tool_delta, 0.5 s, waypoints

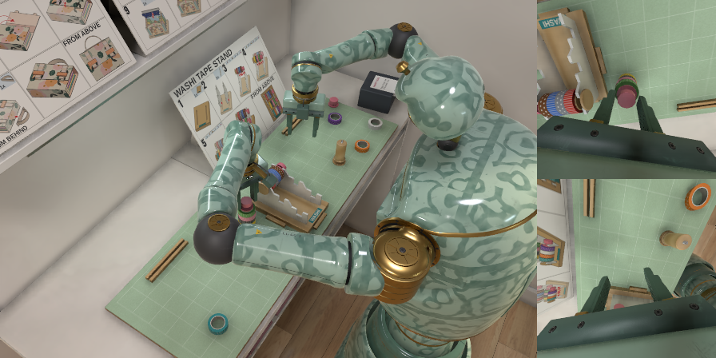R 101 906 1037, 0 100 0, 99 0 -15, 60. L -53 932 799, 1 100 0, -82 1 -57, 38. Base. Camera 1048, 0 73 68, 100 0 0

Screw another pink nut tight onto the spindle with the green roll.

R500500500500500500500 L500501500500499373500 B500500500
